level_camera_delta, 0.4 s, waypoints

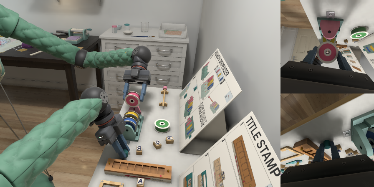R -49 529 540, 44 88 -16, 34 0 94, 21. L -23 438 753, -16 60 -78, 95 -11 -28, 63. Base. Camera 549, 1 49 87, 100 -1 0

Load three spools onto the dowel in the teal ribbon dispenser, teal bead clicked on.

R500500500500500500488 L500533493489486515487 B499500500
